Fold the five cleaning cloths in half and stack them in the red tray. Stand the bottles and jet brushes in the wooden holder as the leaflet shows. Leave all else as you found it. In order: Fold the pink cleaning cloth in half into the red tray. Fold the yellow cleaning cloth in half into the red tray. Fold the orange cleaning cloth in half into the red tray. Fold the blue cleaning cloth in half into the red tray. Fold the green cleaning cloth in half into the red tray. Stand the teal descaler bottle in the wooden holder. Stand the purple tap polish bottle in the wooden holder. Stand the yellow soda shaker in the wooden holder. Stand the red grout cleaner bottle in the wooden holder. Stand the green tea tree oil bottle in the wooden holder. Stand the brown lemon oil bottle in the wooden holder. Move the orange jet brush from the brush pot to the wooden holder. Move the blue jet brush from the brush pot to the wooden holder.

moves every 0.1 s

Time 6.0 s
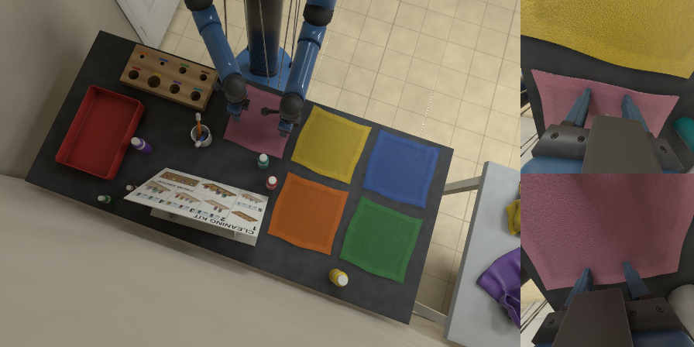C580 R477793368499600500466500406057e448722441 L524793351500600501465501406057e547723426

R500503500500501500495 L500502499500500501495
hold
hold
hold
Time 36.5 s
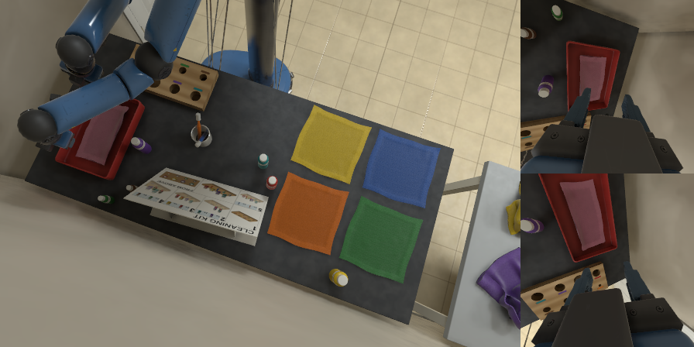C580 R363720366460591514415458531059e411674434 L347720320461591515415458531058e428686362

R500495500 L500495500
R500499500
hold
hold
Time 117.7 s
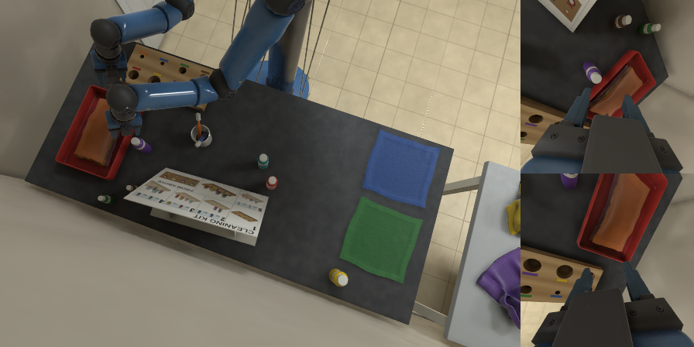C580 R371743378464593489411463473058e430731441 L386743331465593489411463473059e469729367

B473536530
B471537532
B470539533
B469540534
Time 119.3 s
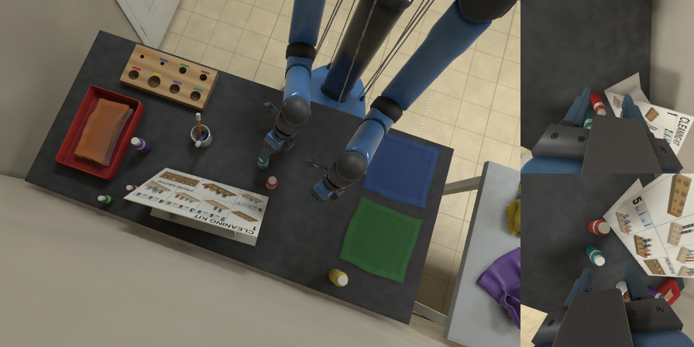C580 R510743311473593474432463437058e532731394 L545743275473593475432463437059e599729344

B468541535
B470539534
B471538532
B472537530
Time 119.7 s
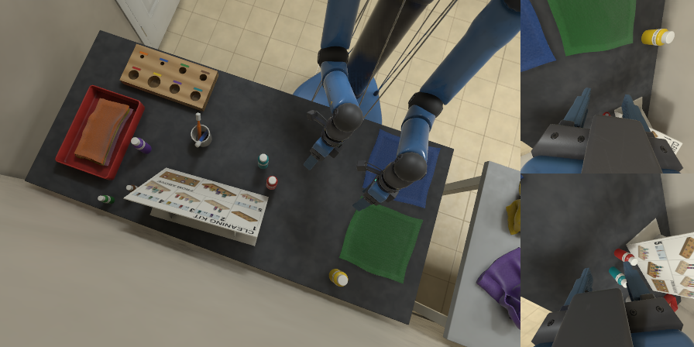C580 R545743306476593472439463430058e559731390 L583743273475593472439463430059e630729347

B473535529
B475532528
B477530526
B479529524
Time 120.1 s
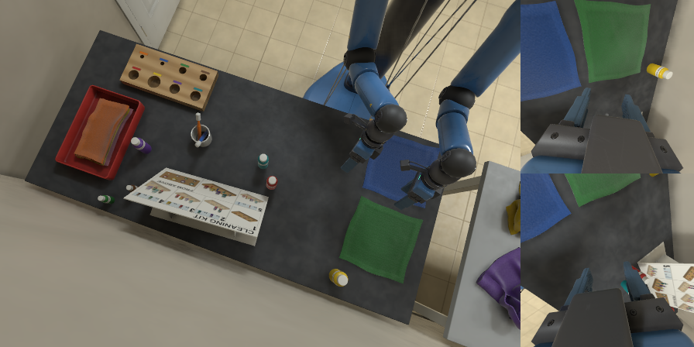C580 R574743304478593470445463425058e581731389 L614743274478593470445463425059e656729352

B480527522
B482524520
B484521518
B486518516
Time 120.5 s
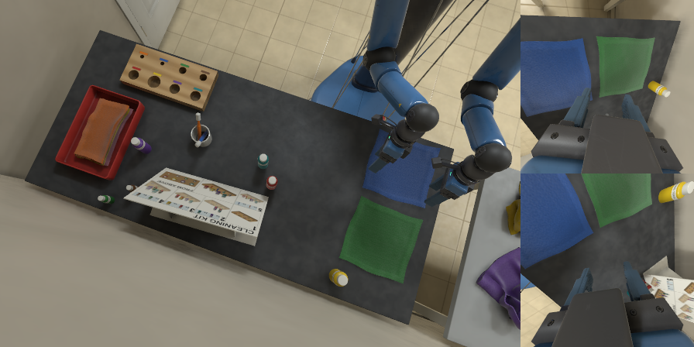C580 R595743304480593468450463422058e597731390 L637743277480593469450463422059e674729358

B489516513
L498500500 B491513511
B493510508
B495507506
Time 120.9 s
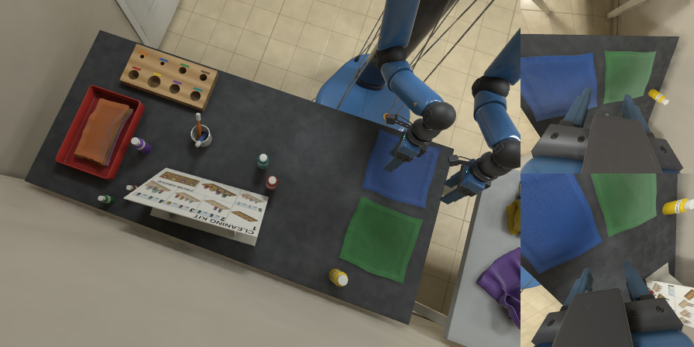C580 R605743304481593468452463420058e606731390 L648743278481593468452463420059e684729361

B497504503
hold
hold
hold
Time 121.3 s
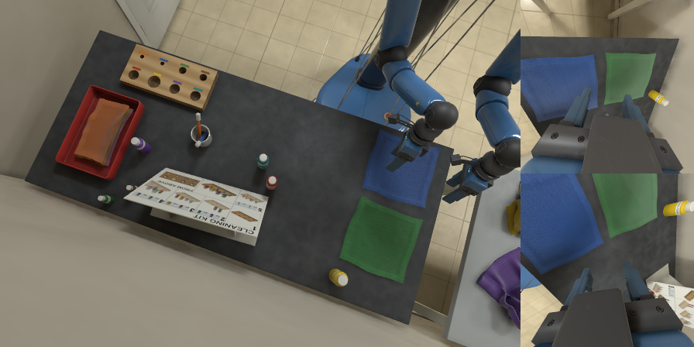C580 R606743304481593468453463420058e607731390 L649743279481593468453463420059e686729361

R500500500
hold
hold
hold
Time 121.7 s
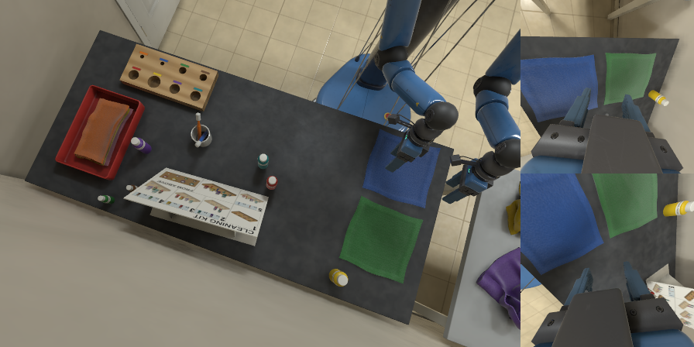C580 R606743304481593468453463420058e607731390 L649743279481593468453463420059e685729361

hold
hold
R501505502501499499500 L502505504501499499500
R503510505503497498500 L505511509503497498500
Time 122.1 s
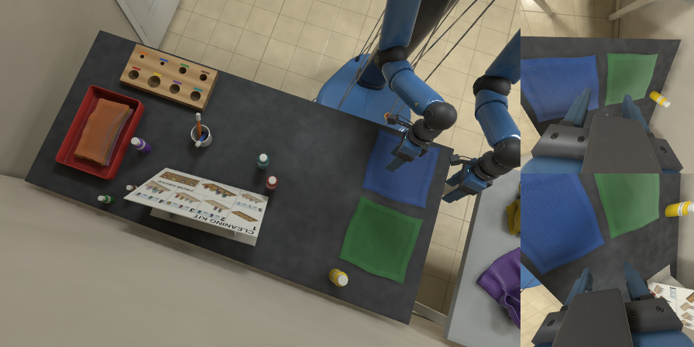C580 R606744304482593468453464420058e607731391 L649744279482593469453464420059e686729362

R505516508505496498500 L508516515505496498500
R506521511506495497500 L510520518506495497500
R507526512507494496500 L512526521507494496500
R507529513509493496500 L512530524509493496500
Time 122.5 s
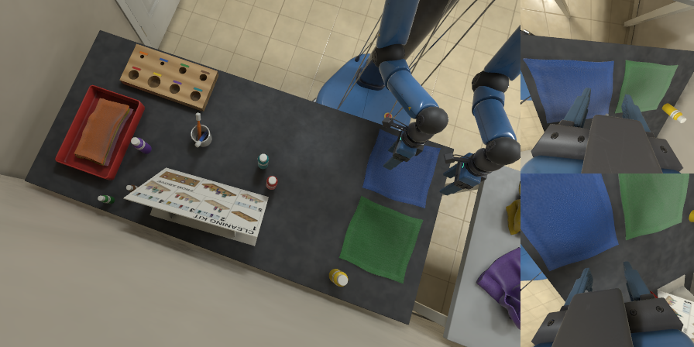C580 R609755309490597477459475412058e606733394 L654755288489597477459475412059e687733367

R507531514509493496500 L512531524509493496500
R507532513509494496500 L511532523509494496500
R507534512510495497500 L509534520510496496500
R506535511510497497500 L508536517510497497500
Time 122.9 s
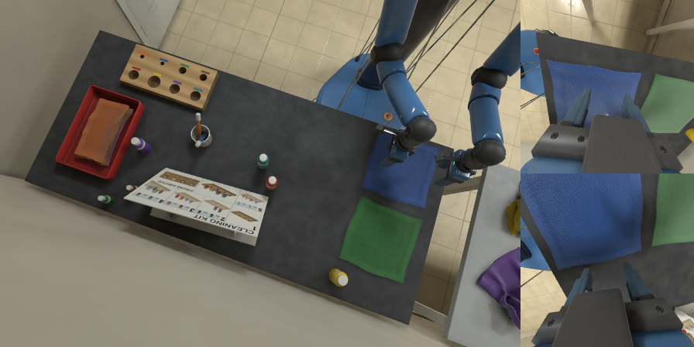C580 R612770315497600492466491407058e605734396 L659770298497600491465491407059e690736373

R504537509508499497500 L505537511508498498500
R502537506506500498500 L502537507506499498500
R501534504503500498500 L501534504504500498500
R500529502501500499500 L501530502
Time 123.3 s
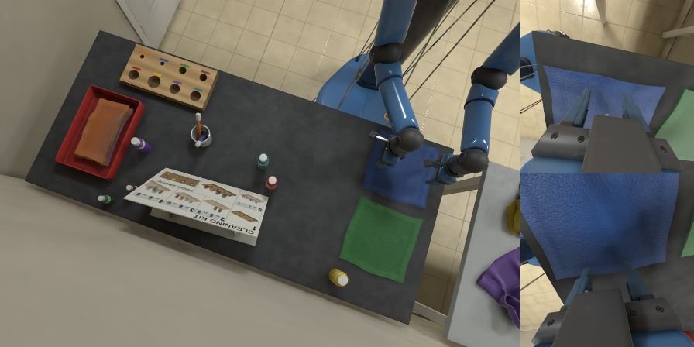C580 R613784317500600499466499406058e605734397 L660784300500600500466500406059e690736374

R500523501501500500500 L500523501
R500516500 L500515500500500500500
R500507500 L500507500
R500501500 L500502500
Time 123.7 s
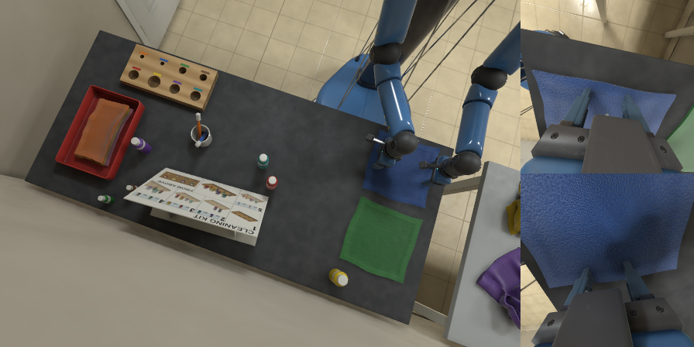C580 R613792317500600500466500406058e605734397 L660792301500600500466500406059e690736375

hold
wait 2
R500500500
R500501500 L500500500
R500502500 L500501500
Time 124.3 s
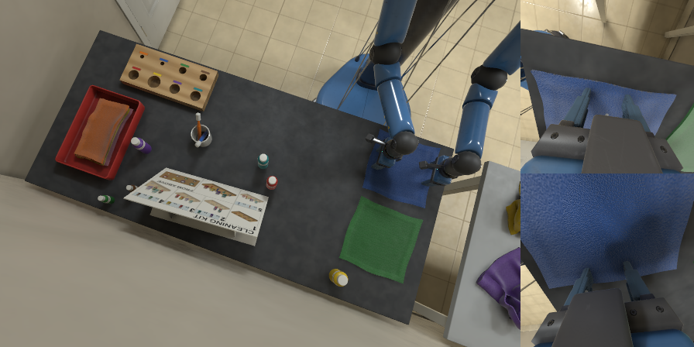C580 R613792317500600500466500406058e605734397 L660792301500600500466500406059e690736375

R500502500 L500503500
R500502500 L500503500
R500503500 L500502500
R500503501 L500503500500500500497
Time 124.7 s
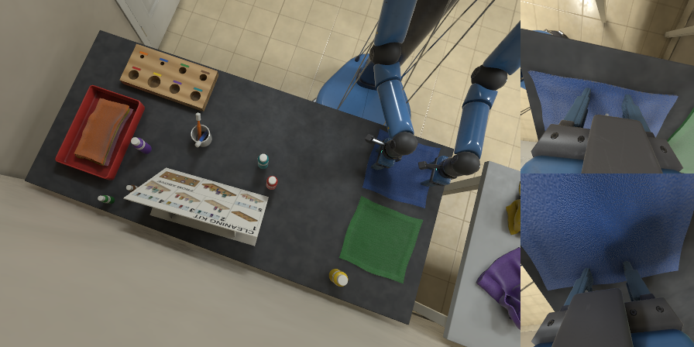C580 R613793317500600500466500406058e605734397 L660793300500600500466500406059e690736375

R500503501 L500503500500500500509
hold
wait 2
R500503500500500500493 L500502500500500500494
L500503500
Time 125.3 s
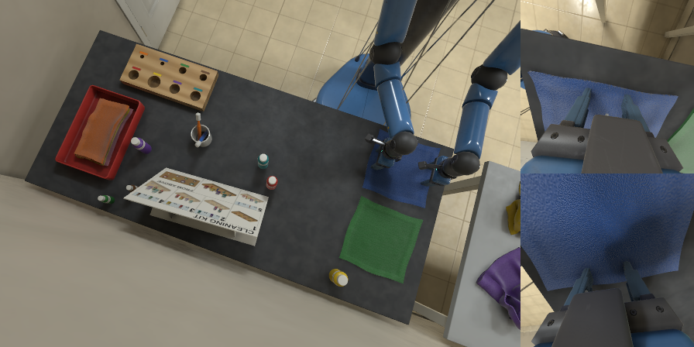C580 R613793317500600500466499406058e605734397 L660793300500600500466500406057e690736375

R500502501
R500502501501500500504
R500503500501500500497
R500503500500500500490
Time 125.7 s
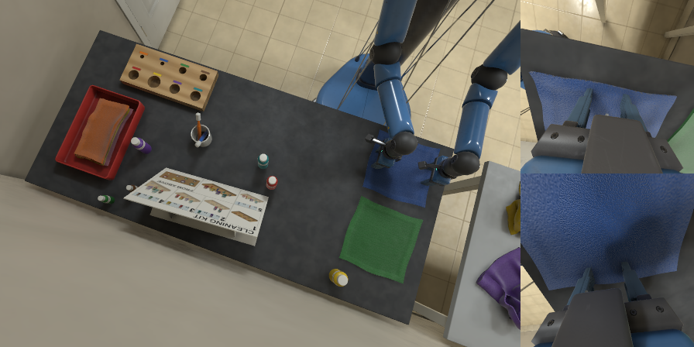C580 R613793318500600500466500406053e605734397 L660793300500600500466500406052e690736375

R500503500500500499492 L500502500500500500492
L500503500
hold
hold
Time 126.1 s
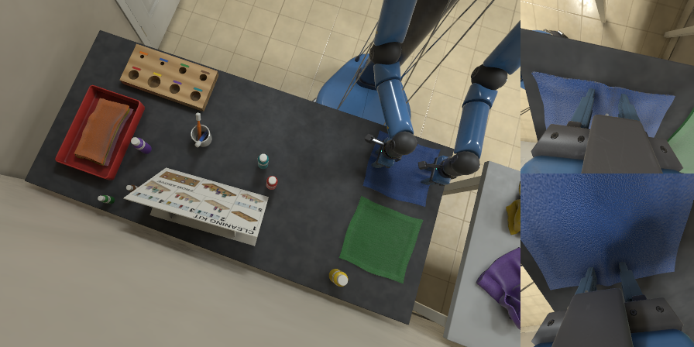C580 R613793317500600500466500406044e605734397 L660793301500600499466499406045e690736375

R500503500500500500495 L500503500501500500493
hold
hold
R500504500
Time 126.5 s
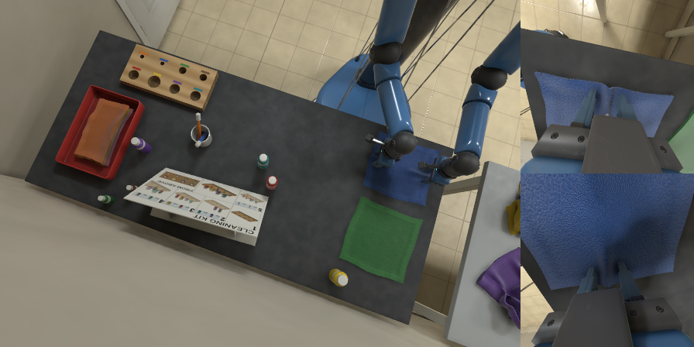C580 R613793317500600500466500406040e605734397 L660793301500600500466500406039e690736374

hold
hold
R500503500501500500491 L500503500500500500492
hold
R500504500500500500500
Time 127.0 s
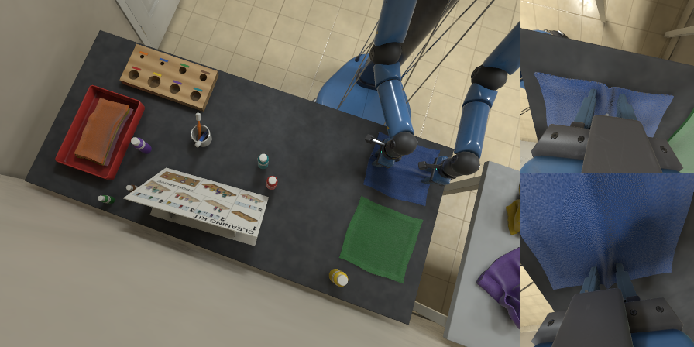C580 R613793317500600500466500406032e605734397 L660793300500600500466500406033e690736374

hold
R500500499 L500500499
hold
hold
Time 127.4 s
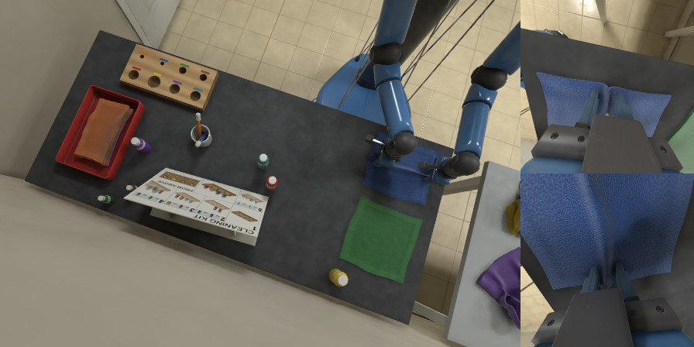C580 R613793317500600500466500406031e605734397 L660793300500600500466500406031e690736374

L500501500
R500501500
hold
R500502500 L500502500
R500503500
R500503500 L500503500
R500503500
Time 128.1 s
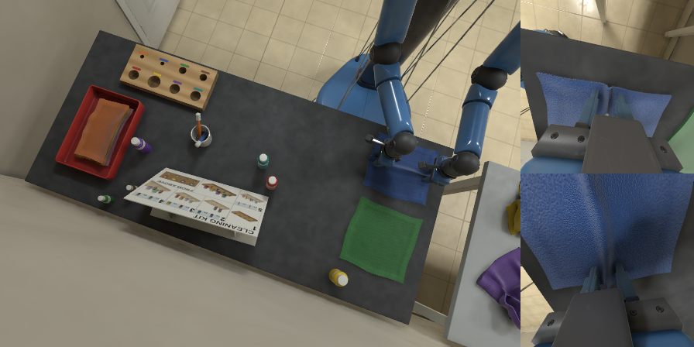C580 R613793317500600500466500406031e605734397 L660793300500600500466500406031e690736374

hold
R500504500
hold
hold
hold
hold
L500503500
hold
R500503500
hold
R500504500
hold
hold
hold
hold
hold
hold
hold
hold
R500503500
hold
R500504500 L500504500
L500503500
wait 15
L500504500
hold
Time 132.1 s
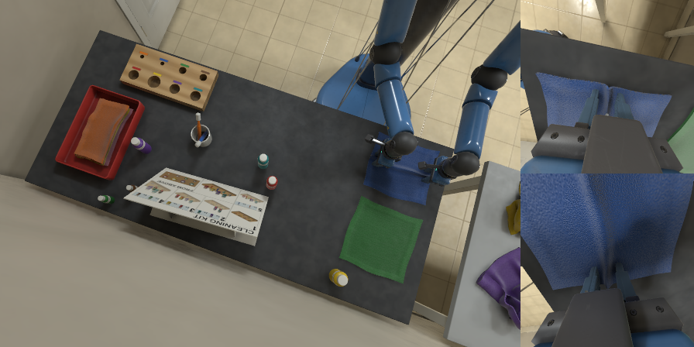C580 R613793317500600500466500406031e605734397 L660793300500600500466500406031e690736374

L500503500
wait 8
R500504500501500500493 L500503500500500500492
hold
R500504500500500500500
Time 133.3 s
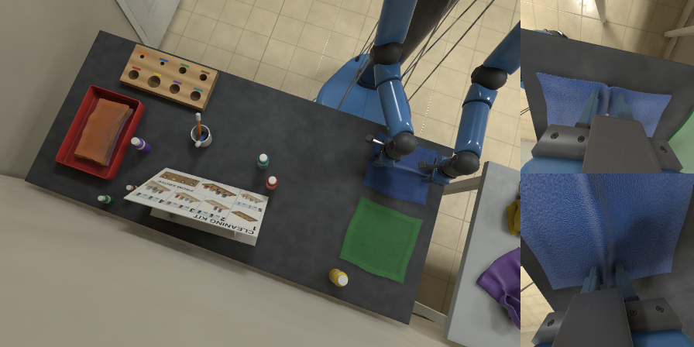C580 R613793317500600500466500406031e605734396 L660793300500600499466499406031e690736374

hold
hold
hold
R500504500500500500491 L500504500500500500492
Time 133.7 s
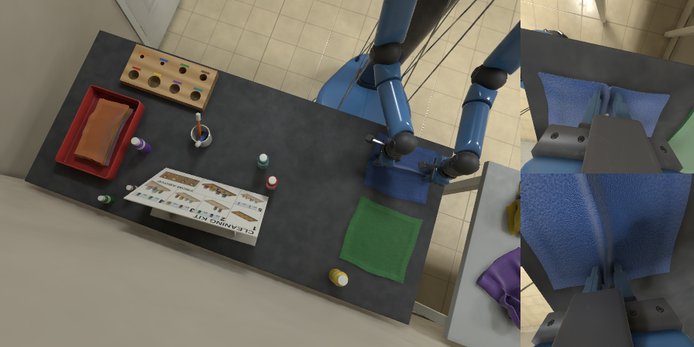C580 R613793317500600500466500406020e605734396 L660793300500600499466499406019e690736374

hold
R500504500501500500492 L500503500501500500492
hold
R500505500500500500494 L500503499500500500494
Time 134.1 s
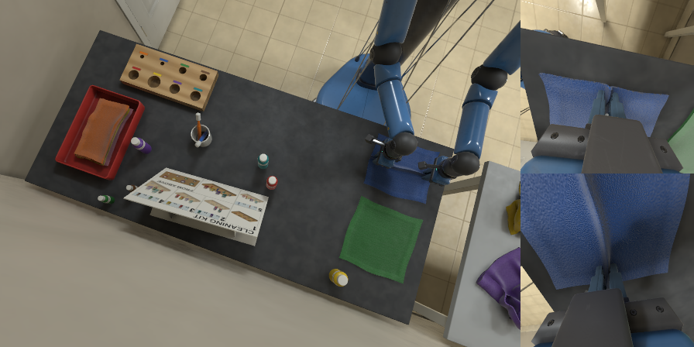C580 R613793317500600500466500406008e605734396 L660793300500600500466500406007e690736374

R500504500500500500494 L500503499500500500494
hold
hold
hold
L500504500500500500490
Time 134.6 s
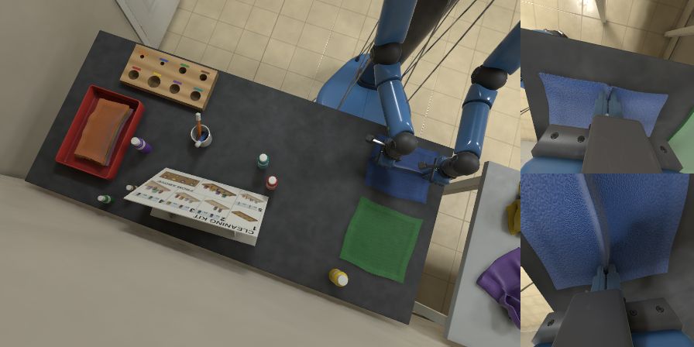C580 R613793317500600500466500406007e605734396 L660793300500600500466500406005e690736374

hold
L500503500
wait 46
R500499501 L500499500
R500493501 L500493500
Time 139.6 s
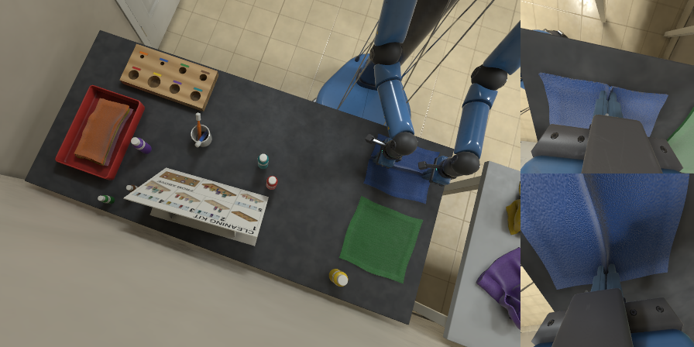C580 R613793317500600500466500406006e605734397 L660793300500600500466500406005e690736374

R500487500500500500490 L500487500
R500481500499500500500 L500481500499500500500
R499476500498500500500 L500476500498500501500
R499473500497500501500 L500473500497500501500
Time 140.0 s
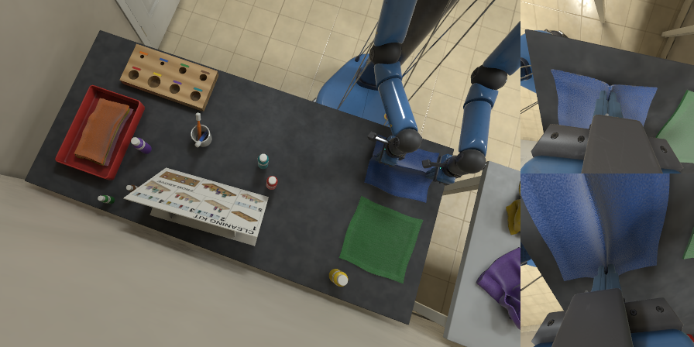C580 R613785317500600498466498406005e605735397 L660785300499600498466498406005e690737375

R499470499496500502500 L500469499496500501500
R499467498494499502500 L499467498494500502500
R499465497491499503500 L499466497491500503500
R499465496489500504500 L499465496489500504500
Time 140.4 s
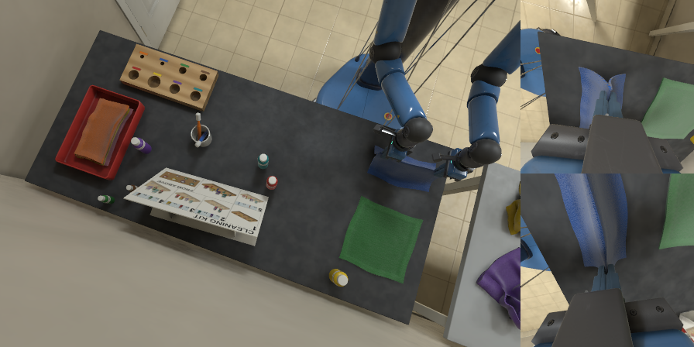C580 R613772316497600491467490406005e605735399 L660773299497600491466490406005e691737376

R498465495487500505500 L498464495487500504500
R496464493487500505500 L497464493487500504500
R495465491487500504500 L495465491487500504500
R495465490487500504500 L494465489487500505500
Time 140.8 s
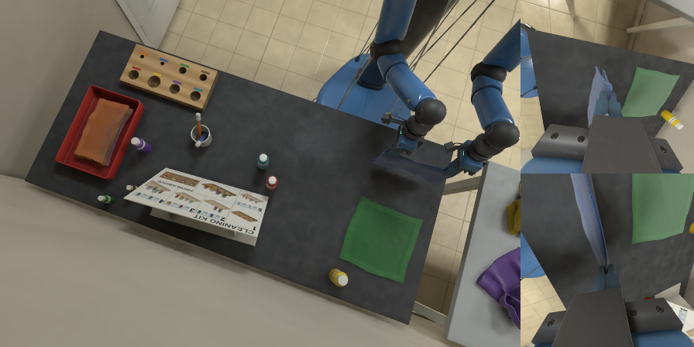C580 R611754313490595469468468411005e606736401 L658754296489595470468468411005e692738378

R493466489488500504500 L493466488488500504500
R491467488489501504500 L492467487489500504500
R489468489491502503500 L489468486491501503500
R489469490493502503500 L487470486493502502500
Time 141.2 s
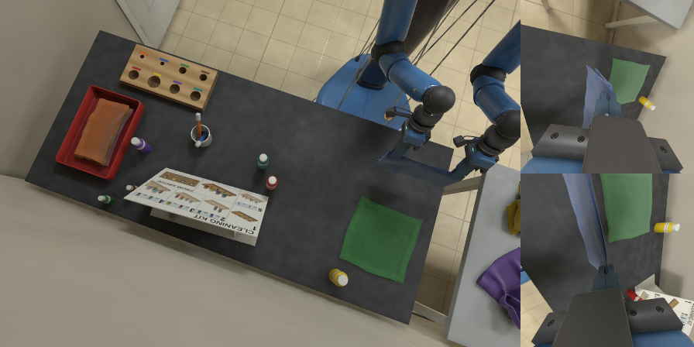C580 R608741309485588456469453417005e606735399 L655741292484588456470453417005e690737375

R488473490495503502500 L486473487495503502500
R488478491497503501500 L487477488497503502500
R489482493498502501500 L488481489498502501500
R491484495498502501500 L490485491498502500500
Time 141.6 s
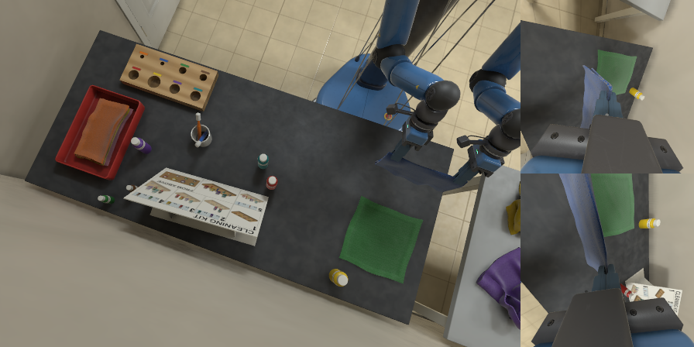C580 R602729304480585451468447422005e606732393 L648729285480585451468447421005e685733368

R493488497499502501500 L492488493498502500500
R495491497499502501500 L494491495
R497495498 L497495498
hold
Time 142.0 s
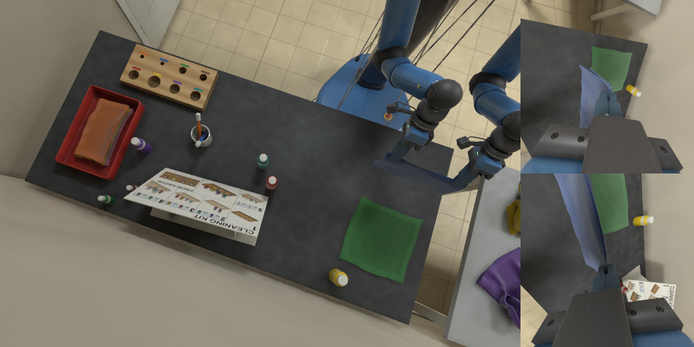C580 R600725303478584450466446423005e606731390 L645725283479584450467446423005e683730365

hold
L500499500500501500500
B501498499
B503495496
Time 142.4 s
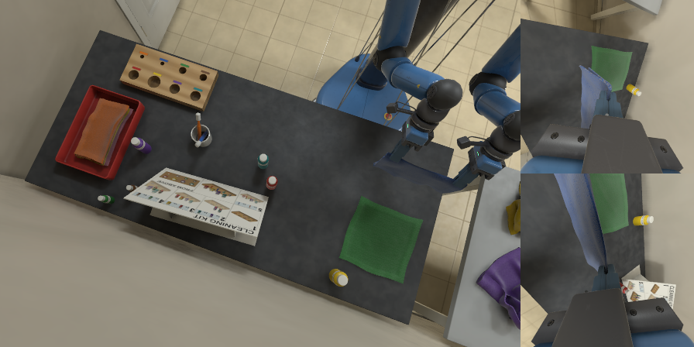C580 R600725303478584450466446423005e605731390 L645725283478584451466446423005e683730365

B506492493
B509488490
B512484487
B514480484
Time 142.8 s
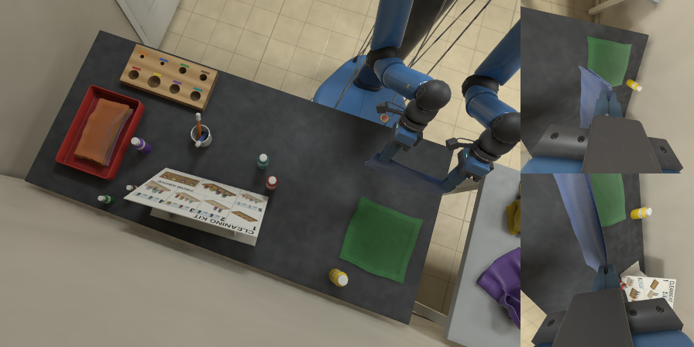C580 R592725303477584451464446424005e598731390 L637725282477584451464446424005e675730362

B516477481
B518474478
B520471476
B522467473
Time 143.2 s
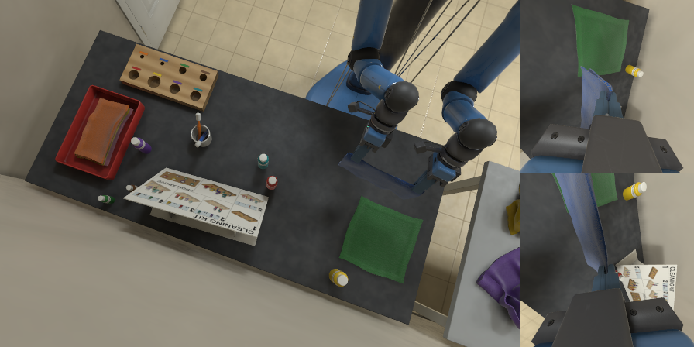C580 R567725303473584453459446427005e581731389 L611725279473584453459446427005e656730356

B524465471
R498500501500500499500 B526462469
B527460467
B528457465
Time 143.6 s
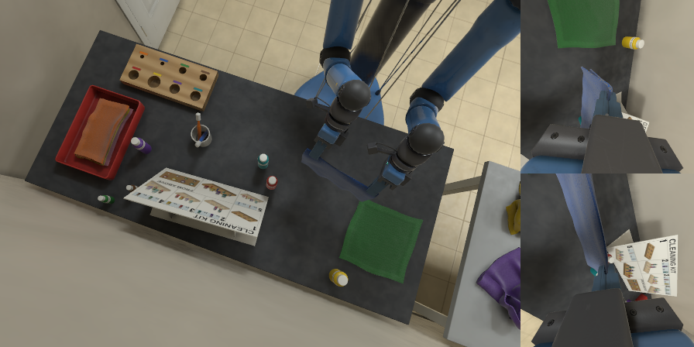C580 R539725306470584455453446430005e557731391 L580725278470584455453446430005e628730351

B530456464
B531454462
B532452461
B532451460
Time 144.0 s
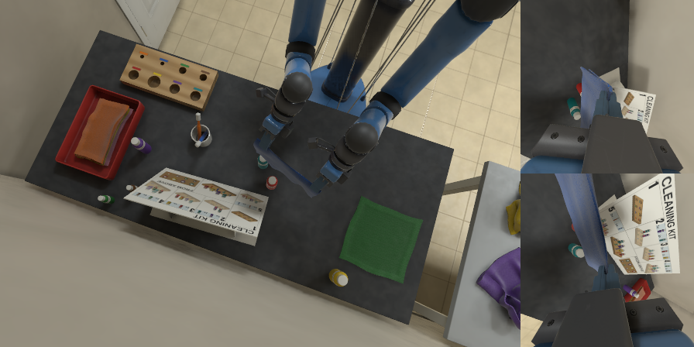C580 R496725315464584459444446437005e528731396 L533725282464584460444446437005e594730348

B533450459
B534449458
B534449458
B534449458
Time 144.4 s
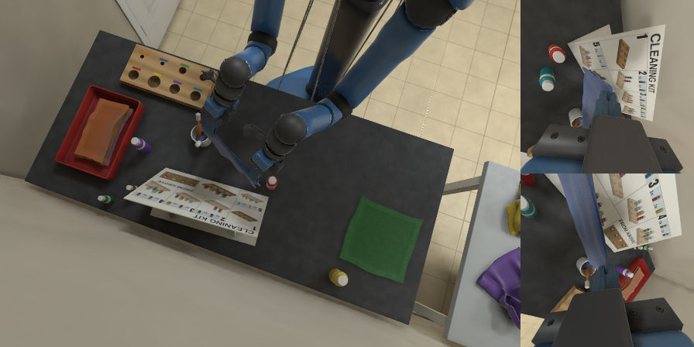C580 R454725329460584464436446445005e497731405 L487725291459584465436446445005e556730349

B534449458
B534449459
B533450459
L501499501 B532451460
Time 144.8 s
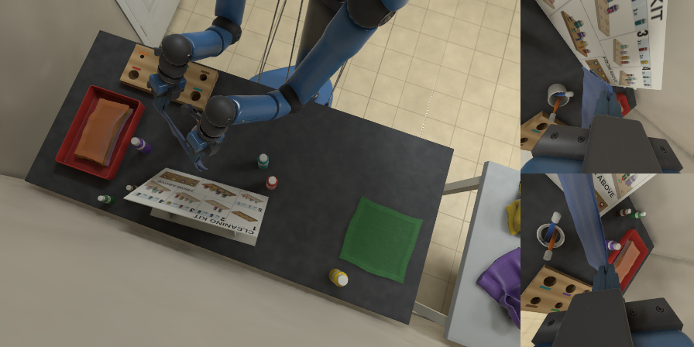C580 R415725349455584470430446454005e467731419 L442725307455584470430446454005e519730355

B532452461
B531453462
B530455463
B529458465
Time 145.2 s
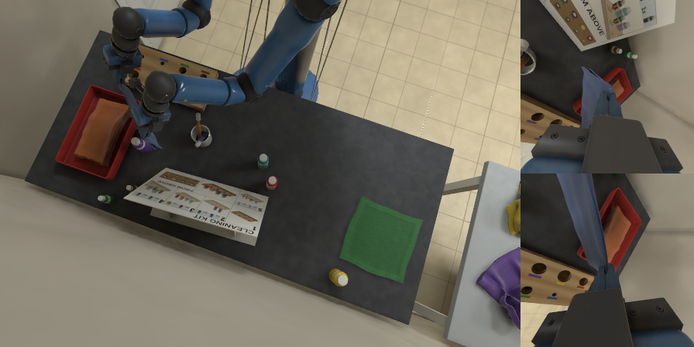C580 R382725372452584475425446462005e442731435 L404725327452584476425446462005e485730366

R501499500 B528460467
B526462469
B524464471
B522467473
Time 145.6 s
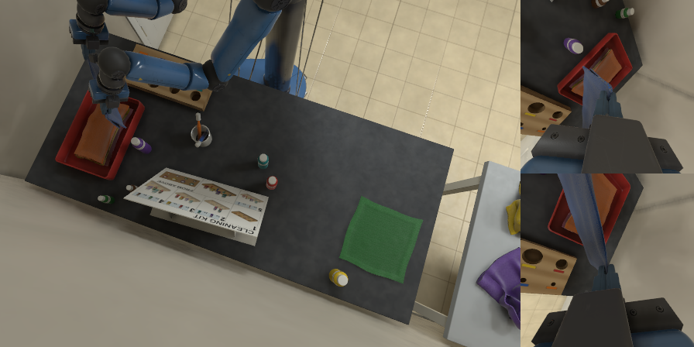C580 R356725393450584480421446470005e422731450 L374725346450584481421446470005e459730377

B520471475
B518474478
B516477481
B514480484
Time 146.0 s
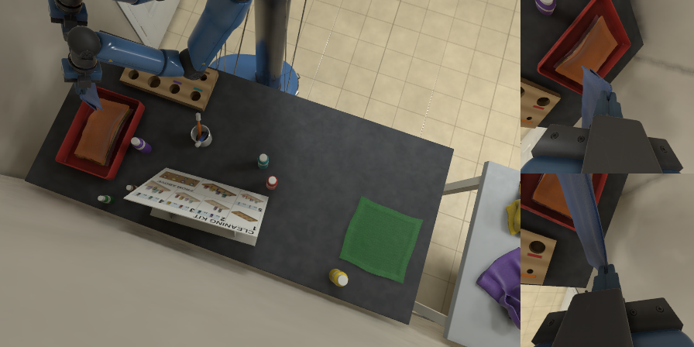C580 R339725410449584484419446476005e409731462 L354725362448584484419446476005e441730386

B511484486
B509488489
B506491492
B504494496
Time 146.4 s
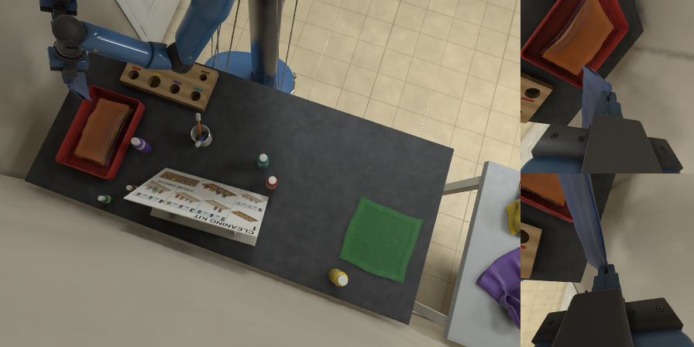C580 R331725418448584485419446478005e403731468 L344725370448584486419446478005e432730391

hold
hold
hold
R501501500 L501501500
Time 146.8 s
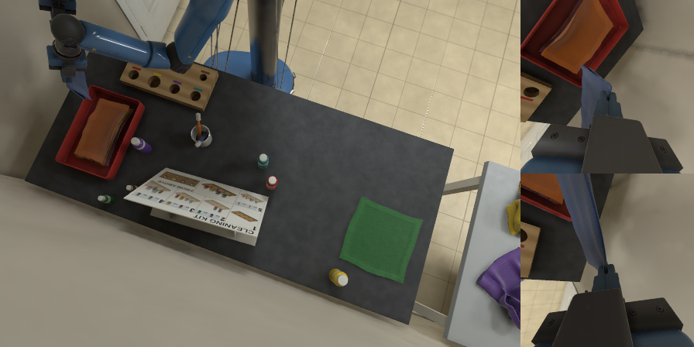C580 R331725419448584486419446479005e403731468 L344725371448584486419446479005e431730392

R500508501e500508500 L500508500e500508500
R499516501e500517500 L499516501e500517500
R499522500e500521501 L499522500e501521500
R500524500e502521502 L500524500e502521501
